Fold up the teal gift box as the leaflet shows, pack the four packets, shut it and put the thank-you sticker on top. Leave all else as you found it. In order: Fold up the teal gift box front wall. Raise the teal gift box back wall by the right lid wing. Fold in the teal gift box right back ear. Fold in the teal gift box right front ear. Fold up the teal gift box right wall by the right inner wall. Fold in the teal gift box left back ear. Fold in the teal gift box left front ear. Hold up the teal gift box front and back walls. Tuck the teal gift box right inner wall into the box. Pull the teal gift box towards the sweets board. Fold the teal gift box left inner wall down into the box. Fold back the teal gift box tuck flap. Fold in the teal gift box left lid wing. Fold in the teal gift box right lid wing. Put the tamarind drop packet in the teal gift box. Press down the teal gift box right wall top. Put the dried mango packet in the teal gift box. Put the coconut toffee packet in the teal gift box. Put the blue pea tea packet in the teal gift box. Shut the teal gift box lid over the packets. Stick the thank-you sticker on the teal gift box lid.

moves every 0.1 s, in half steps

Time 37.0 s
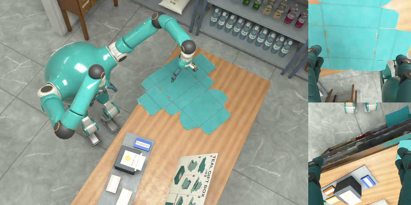C564 R443832423499600500576500565126t500425646i512574647m488574647e407811369 L550840467500600500424500435126t500575645i512426647m488426647e516804529

hold
B500501500
B499503500
B497506500
B496510500
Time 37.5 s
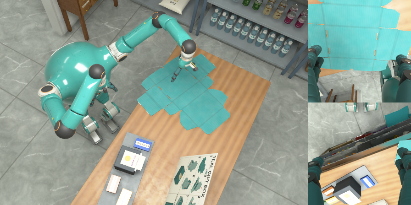C564 R444833424500600500576500565126t500425646i512574647m488574647e408811370 L551840467500600501424500435126t500575645i512426647m488426647e517804530

B495513499
B493516499
B492519499
B491522499
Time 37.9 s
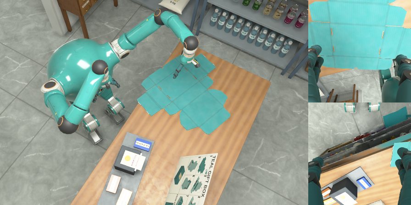C564 R447833430500600500576500565126t500425646i512574647m488574647e411811376 L554840474500600501424500435126t500575645i512426647m488426647e520804536

B490525499
B489527499
B488529499
B487531499
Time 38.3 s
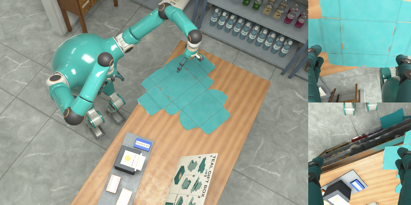C564 R452833440500600500577500564126t500425646i512574647m488574647e416811387 L559840483500600501424500435126t500575645i512426647m488426647e526804547

B487533499
B486535499
B485537499
B485538499
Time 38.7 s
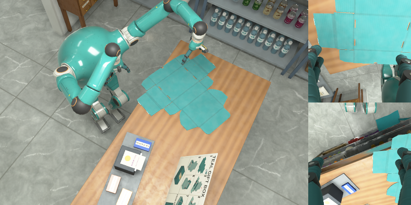C564 R459833454500600500577500564126t500425646i512574647m488574647e424811402 L567840496500600501424500435126t500575645i512426647m488426647e534804561

B485538498
B484539498
B484539498
B484539499
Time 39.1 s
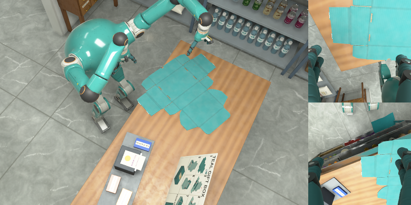C564 R467833470500600500577500564126t500425646i512574647m488574647e432811418 L575840512500600501423500436126t500575645i512426647m488426647e543804576

B484539499
B484539499
B485538498
B485537498
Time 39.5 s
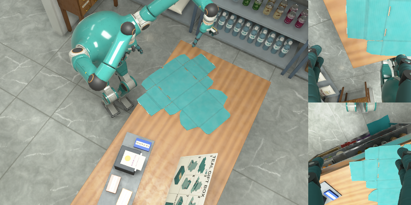C564 R477832488500600500577500563126t500425646i512574647m488574647e440811434 L585840529500600500423500436126t500575645i512426647m488426647e552804592

B486535499
B486534499
B487532499
B488530499
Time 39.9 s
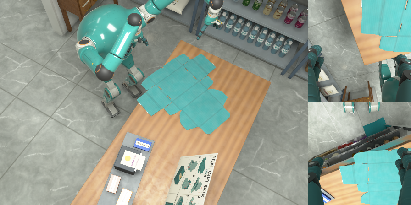C564 R484832502499600500578500563126t500425646i512574647m488574647e447811448 L592840543500600500423500436126t500575645i512426647m488426647e560804606

B489528499
B489525499
B490523499
B492520499
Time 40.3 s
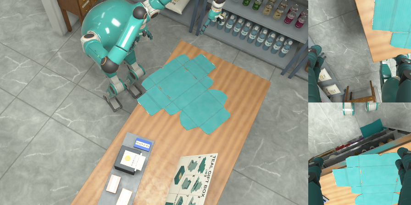C564 R489833511499600500578500563126t500425646i512574647m488574647e453811459 L598840552500600500423500437126t500575645i512426647m488426647e566804616

B493517499
B494514500
B496511500
B497508500
